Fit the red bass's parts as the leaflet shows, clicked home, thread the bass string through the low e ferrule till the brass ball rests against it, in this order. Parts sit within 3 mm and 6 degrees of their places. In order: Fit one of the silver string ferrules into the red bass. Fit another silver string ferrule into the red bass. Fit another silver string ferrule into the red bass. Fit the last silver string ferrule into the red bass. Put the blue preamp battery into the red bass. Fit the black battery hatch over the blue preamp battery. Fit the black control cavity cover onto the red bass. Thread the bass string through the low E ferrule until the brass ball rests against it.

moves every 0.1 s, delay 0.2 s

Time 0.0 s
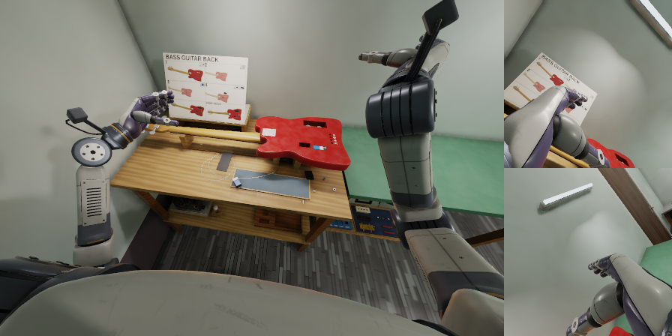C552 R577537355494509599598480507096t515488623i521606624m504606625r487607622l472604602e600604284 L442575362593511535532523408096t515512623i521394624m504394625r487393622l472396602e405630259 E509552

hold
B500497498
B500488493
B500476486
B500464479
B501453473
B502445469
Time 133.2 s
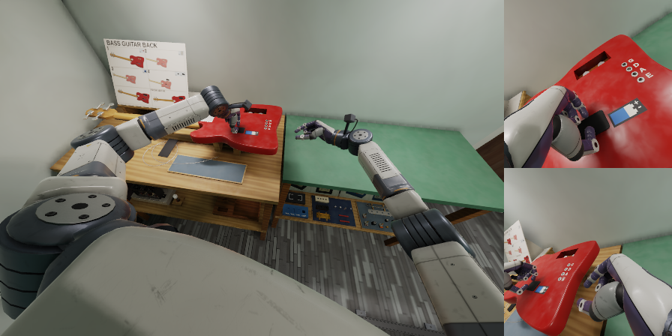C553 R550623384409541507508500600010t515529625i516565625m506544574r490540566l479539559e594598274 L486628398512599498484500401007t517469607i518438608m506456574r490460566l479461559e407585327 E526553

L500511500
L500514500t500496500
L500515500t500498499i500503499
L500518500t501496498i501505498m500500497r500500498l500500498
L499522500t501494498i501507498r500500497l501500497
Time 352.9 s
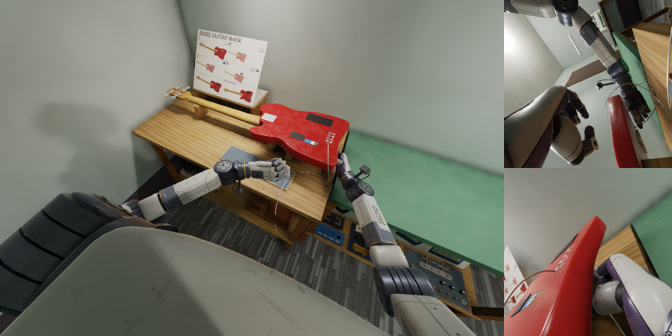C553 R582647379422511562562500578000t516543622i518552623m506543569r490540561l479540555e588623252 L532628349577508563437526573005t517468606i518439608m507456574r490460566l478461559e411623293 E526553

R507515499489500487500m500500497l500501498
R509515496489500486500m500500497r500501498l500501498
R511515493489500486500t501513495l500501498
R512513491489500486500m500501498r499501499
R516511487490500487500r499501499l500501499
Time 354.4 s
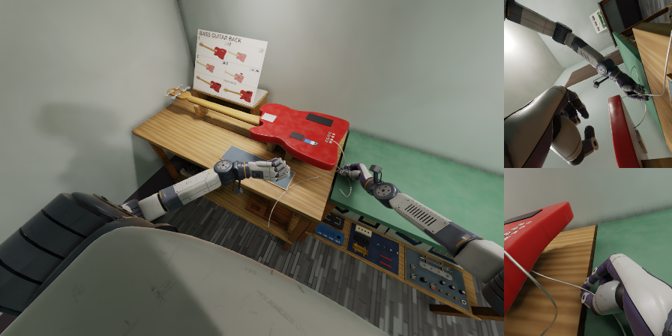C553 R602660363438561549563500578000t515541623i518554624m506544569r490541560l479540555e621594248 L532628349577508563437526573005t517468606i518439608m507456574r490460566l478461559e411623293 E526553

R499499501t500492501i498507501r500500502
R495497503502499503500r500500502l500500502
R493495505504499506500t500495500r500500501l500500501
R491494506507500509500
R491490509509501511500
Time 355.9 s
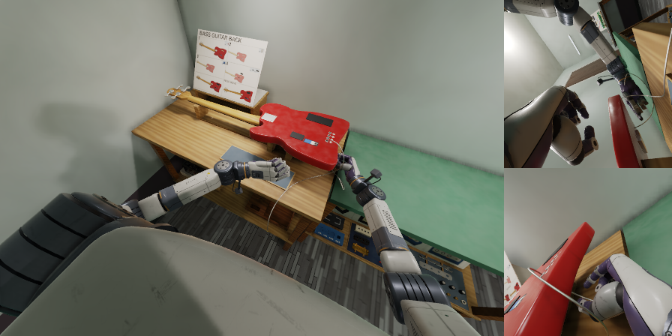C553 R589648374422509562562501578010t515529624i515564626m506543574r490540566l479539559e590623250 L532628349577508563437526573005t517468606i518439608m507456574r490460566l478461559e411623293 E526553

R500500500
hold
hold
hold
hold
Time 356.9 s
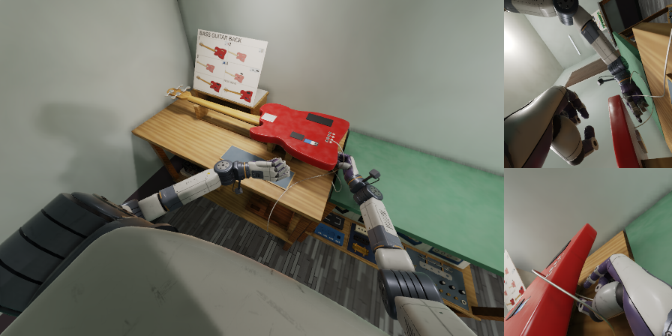C553 R588647375422507562563500578010t515529624i515564626m506543574r490540566l479539559e589624250 L532628349577508563437526573005t517468606i518439608m507456574r490460566l478461559e411623293 E526553

hold
hold
hold
hold
hold
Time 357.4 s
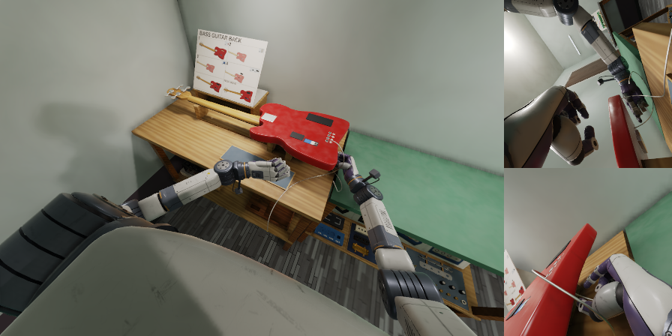C553 R588647375422507562563500578010t515529624i515564626m506543574r490540566l479539559e589624250 L532628349577508563437526573005t517468606i518439608m507456574r490460566l478461559e411623293 E526553

hold
hold
hold
R493499503e501499501
R486498506t500505500i500496500
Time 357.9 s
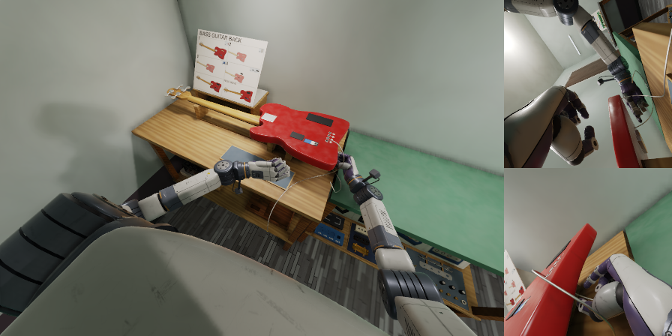C553 R588647375422507562563500578010t515529624i515564626m506543574r490540566l479539559e589624250 L532628349577508563437526573005t517468606i518439608m507456574r490460566l478461559e411623293 E526553

R481497508t500506499i500493498
R482497508500499501500t500504500i500496500
R488498505t500506498i501493498r500500499
R495499502500500500500t500499500i500501500r500501500
Rt500499500
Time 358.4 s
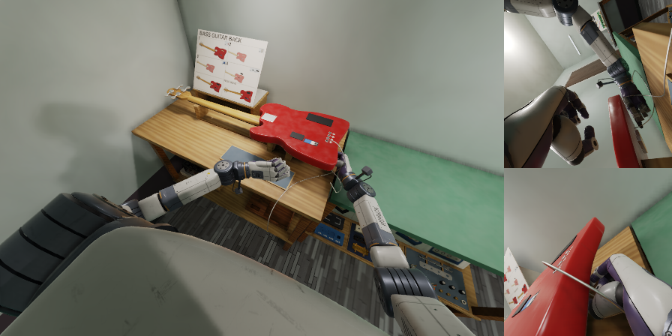C553 R581646378422507562562500579001t515535624i516558625m506543574r490540566l479539559e587624252 L532628349577508563437526573005t517468606i518439608m507456574r490460566l478461559e411623293 E526553

Rt500501501i500499501r500500501
hold
Rt500504500i501496500
Rt500504500i501494500
Rt499504500
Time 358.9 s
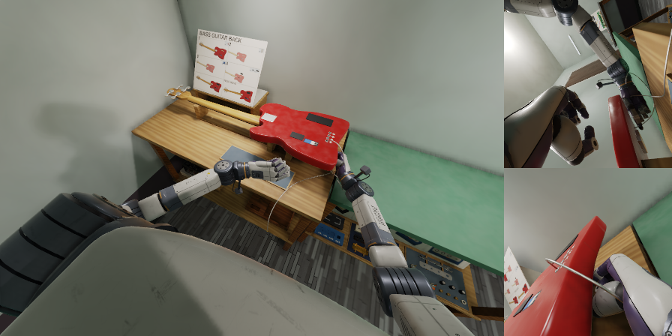C553 R581646378422507562562500578000t515537624i516556626m506543574r490540566l479539559e587624252 L532628349577508563437526573005t517468606i518439608m507456574r490460566l478461559e411623293 E526553

Rt500504500i501494499
Rt500504500i501493498
R500500500t500505500
Rt500506500
Rt500506499i500498499
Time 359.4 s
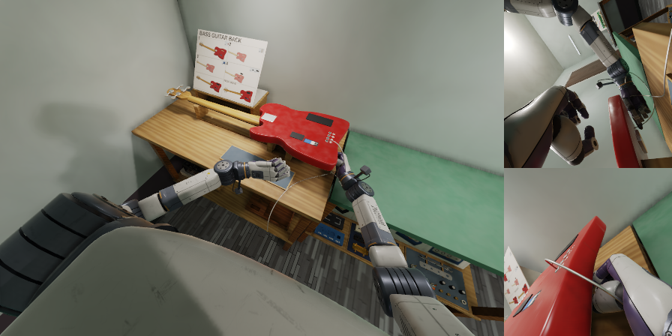C553 R581646378422507562562500578000t515540625i517553626m506543574r490540566l479539559e587624252 L532628349577508563437526573005t517468606i518439608m507456574r490460566l478461559e411623293 E526553

Rt501505498i501493498
Rt501512495i502485495m500500498r500500497l500501498
Rt502519492i504478491m500500497l501500497
Rt502521491i504477490m500500497r500500497l501500497
Rt502520491m500500497r500500497l501501498
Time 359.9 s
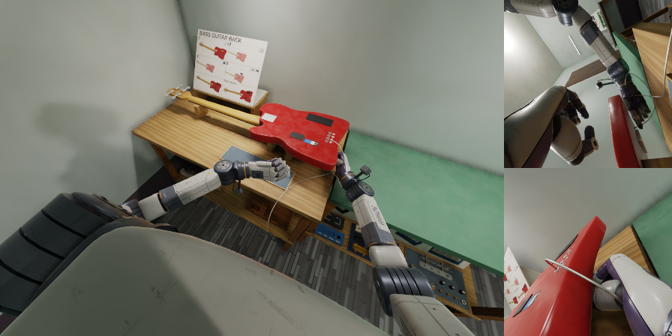C553 R581646378422507562562500578000t515543624i516552626m506543572r490540564l479539558e587624252 L532628349577508563437526573005t517468606i518439608m507456574r490460566l478461559e411623293 E526553

R500503501498500497500m500500497r500500497l501500498
R502506502496500494500m500500497r500500497l500500498
R504511502493500491500m500500497r500500497l500500498
R505515501491500489500m500500497l500500498
R507516499489500487500m500500497r500501497l500501498
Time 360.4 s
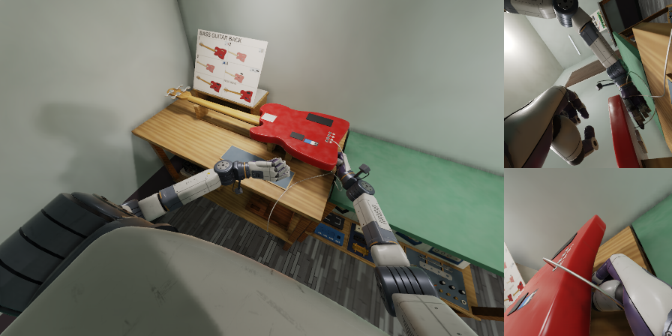C553 R582649379423515562562500578000t516543624i517552626m506543568r490540560l479540554e589622252 L532628349577508563437526573005t517468606i518439608m507456574r490460566l478461559e411623293 E526553

R509515496489500486500m500500497l500501498
R511514493489500486500m500501498
R512513491489500486500m500501498r499501499l500501499
R516510488490500487500m500501499
R521509484491500488500r500501499
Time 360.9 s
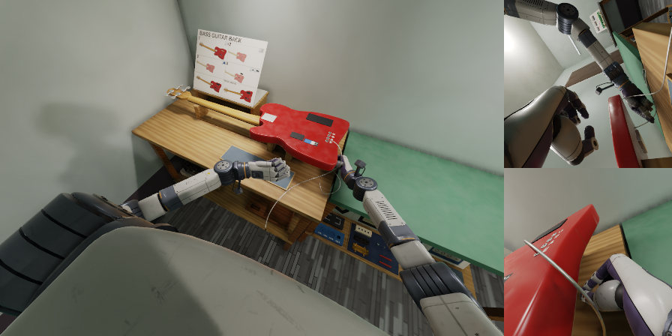C553 R586657376430543556562500578000t515543624i517551626m506544563r490541557l479541552e603613252 L532628349577508563437526573005t517468606i518439608m507456574r490460566l478461559e411623293 E526553

R526506479492500491500r500501499
R528504477494499494500r500502499
R527502478496499496500
R522502481497499496500
R513500489t501514494i502485494m500500502r500499502l500500501
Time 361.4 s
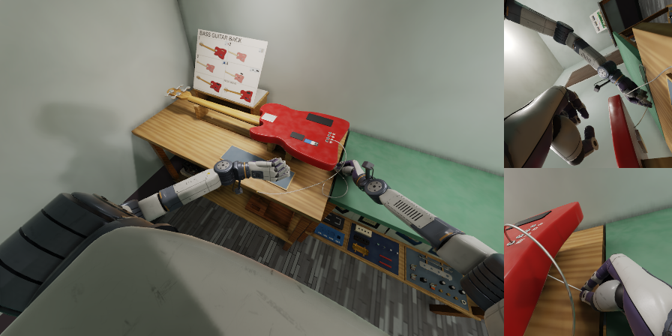C553 R599660366437559550562500578000t515543625i517551626m506545563r490543556l478541551e619597249 L532628349577508563437526573005t517468606i518439608m507456574r490460566l478461559e411623293 E526553

R506500496499500499500t501501498i500498498m500499507r500499504l500499503
Rt500493500i498509501m500499507r500496507l501498507
Rt500492500i499509500m500500506r500498507
Rt500492501i499508500m500500506r500499505
Rt500496500i500503499m500499503r500501503l500500502
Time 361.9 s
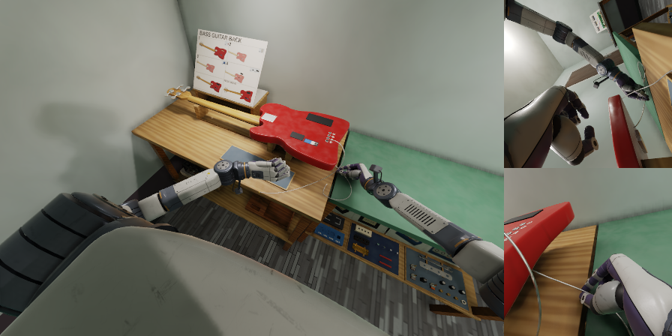C553 R602660364438561549562500578000t515537624i516557626m507544570r490540563l479539557e621595247 L532628349577508563437526573005t517468606i518439608m507456574r490460566l478461559e411623293 E526553

Rt500499500i500501500m500500502r500500502
R498500501t500495500i499505500
R495498503502500503500
R493495505504500506500t500496500e489525491
R492493506507500509500t500499500i500501500e480538488
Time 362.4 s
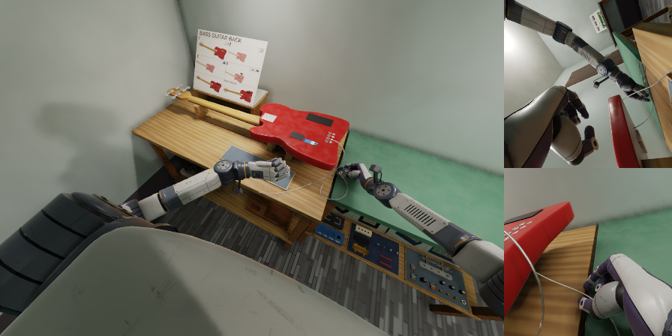C553 R601660364437560550562500578009t515530624i515563625m507544574r490540566l479539559e620596247 L532628349577508563437526573005t517468606i518439608m507456574r490460566l478461559e411623293 E526553

R490490509509500511500
R489490509510500513500
R487489510511500514500
R487489510512501514500
R486489511512501514500
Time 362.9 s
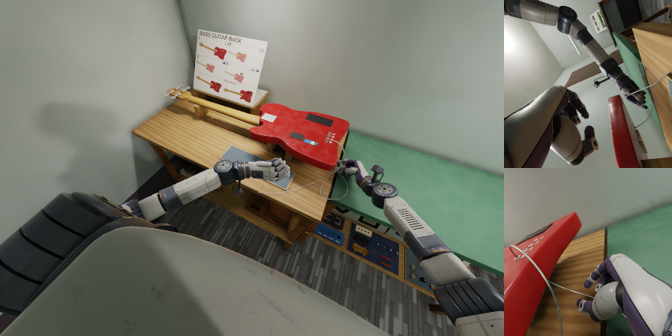C553 R596654369427539556562501579010t515529624i515564625m507544574r490540566l479539559e607614244 L532628349577508563437526573005t517468606i518439608m507456574r490460566l478461559e411623293 E526553

R487489510511501513500
R487490510510500513500
R490492509508500511500
R492494507506500508500
R495496504504500505500
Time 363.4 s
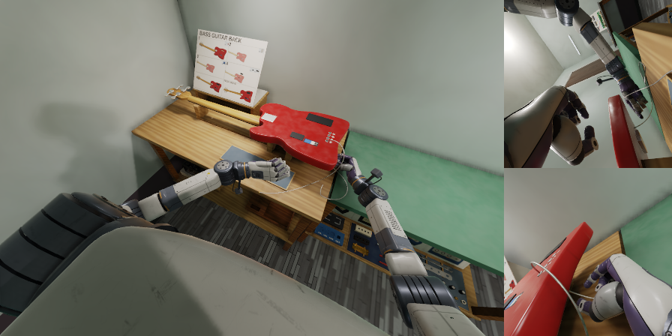C553 R590648374422512562562500578010t515529624i515564625m507544574r490540566l479539559e592623249 L532628349577508563437526573005t517468606i518439608m507456574r490460566l478461559e411623293 E526553

R498498501
hold
hold
hold
R495499504
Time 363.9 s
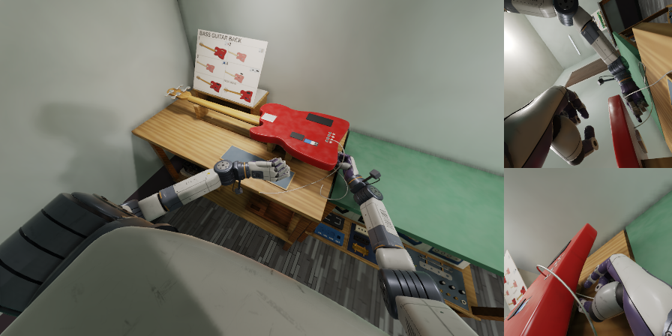C553 R588647375422506562562500578010t515529624i515564625m507544574r490540566l479539559e589623251 L532628349577508563437526573005t517468606i518439608m507456574r490460566l478461559e411623293 E526553

R491498508t500505500i500496500
R487497511500500499500
R488498511i500496500
R492499507t501505499i501496499r500500499
R497500503t500501500i500499500r500501500
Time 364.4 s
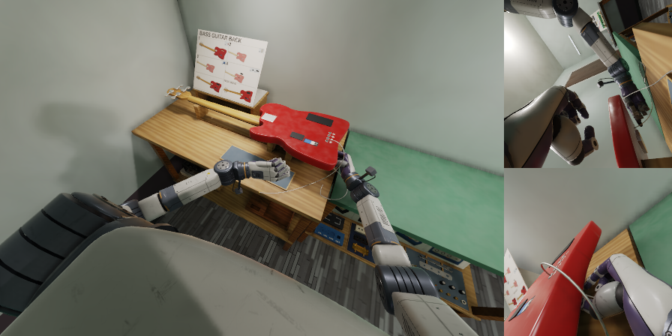C553 R584646378422507562562500578004t515533624i515561625m507544574r490540566l479539559e587623253 L532628349577508563437526573005t517468606i518439608m507456574r490460566l478461559e411623293 E526553

Rt500507498i501494498m500500499r500500499
Rt500503501i500498501m499500500r500500501
Ri500498501
Rt500502501i500499501m500500501
Rt500505500i501495500
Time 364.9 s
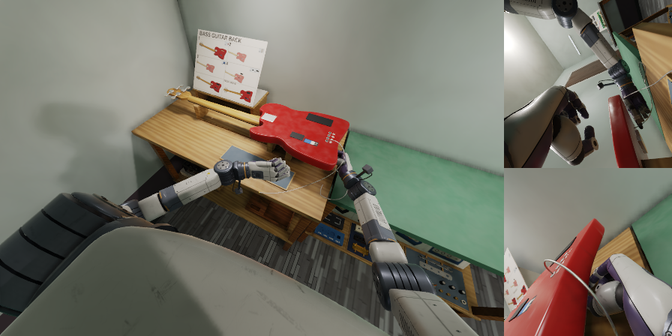C553 R583646379422507562562500578000t515538625i516557626m506544574r490540566l479539559e586623254 L532628349577508563437526573005t517468606i518439608m507456574r490460566l478461559e411623293 E526553

R500501500499500500500t500507500i501495500
R499504500497500497500i501494499
R499508500494500493500t500507499i501493498
R500513499491500489500t500508497i501491497r500500499
R502516498489500486500t500515495i502485495m500500497r500500497l500500498
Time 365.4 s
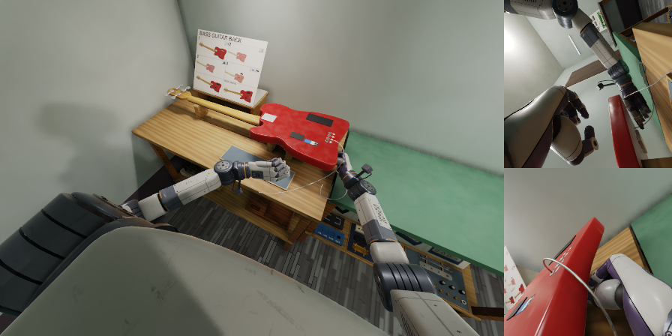C553 R583648379422513561562500578000t516542626i517553626m506544575r490540567l479539559e588622254 L532628349577508563437526573005t517468606i518439608m507456574r490460566l478461559e411623293 E526553

R505518496488500484500t501522492i504478491e534482496
R509517493488500484500t502524491i505477490m500500497r500500497l501500497e541473498
R514515489488500484500t502524490m500500497r500500497e544465500
R517512486488500486500m500500497r500500497l501501498e543457503
R524509481490500488500m500500497r500500497l500500498e540454502
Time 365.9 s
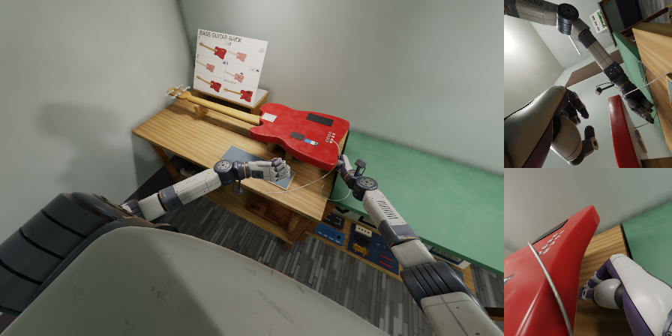C553 R586657376430543556562500578000t516543626i516552626m506544571r490540562l479540556e604612252 L532628349577508563437526573005t517468606i518439608m507456574r490460566l478461559e411623293 E526553

R530506477492500491500m500500497r500500497l500500498
R531504475494500493500m500500497l500500498
R528503476495499495500m500500497r500500498
R519502484497499497500t501519493i503482493m500499500r500501500
R509502492t500505497i501495497m500499505r500500502l500499503
